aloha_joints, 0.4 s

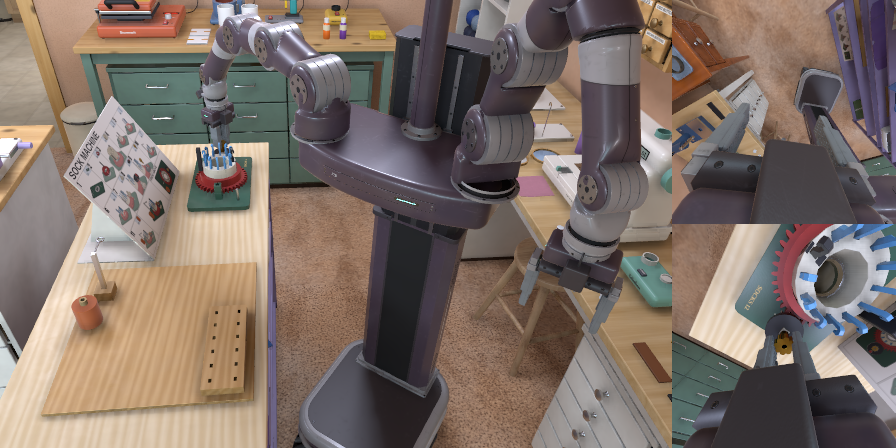R joints 111 78 7 52 0 43 162, -130 -684 916, 0 0 -100, 100 -6 0, 25. L joints 43 12 8 128 0 32 -43, 271 387 1154, 0 0 -100, 0 -100 0, 94. Torso joints 874. Base. Camera 924 371 1738, -68 -40 -62, -53 85 3
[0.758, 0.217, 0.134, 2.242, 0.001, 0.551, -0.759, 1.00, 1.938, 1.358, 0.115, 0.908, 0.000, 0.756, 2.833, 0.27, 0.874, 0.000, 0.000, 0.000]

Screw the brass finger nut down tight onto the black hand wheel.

[0.758, 0.218, 0.134, 2.241, 0.001, 0.551, -0.759, 1.00, 1.942, 1.349, 0.120, 0.916, 0.017, 0.748, 2.901, 0.00, 0.874, 0.000, 0.000, 0.000]
